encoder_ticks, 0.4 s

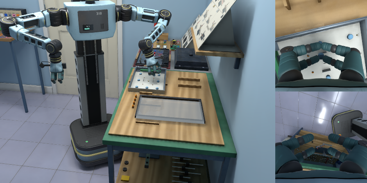R joints 84 76 -101 125 -102 78 65, 372 -290 110, -1 -1 -100, -97 26 0, 28, tips 19 -22 109, 19 22 109, -19 23 109, -19 -23 109. L joints 71 76 -101 128 -137 77 20, 395 341 70, 28 30 -91, 72 -69 0, 0, tips 19 7 108, 19 -7 108, -19 -11 109, -19 11 109. Torso joints 734. Base. Camera 1775 -388 777, -81 35 -47, 38 92 2
3002,2913,895,3468,892,2930,2790,28,19,-22,109,19,22,109,-19,23,109,-19,-23,109,2854,2918,894,3509,484,2922,2276,0,19,7,108,19,-7,108,-19,-11,109,-19,11,109,734,0,0,2048

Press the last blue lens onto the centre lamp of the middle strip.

3002,2914,895,3469,891,2929,2791,29,19,-22,109,19,22,109,-19,23,109,-19,-23,109,2805,2846,874,3507,425,2932,2350,0,19,6,108,19,-6,108,-19,-9,108,-19,9,108,734,0,0,2048
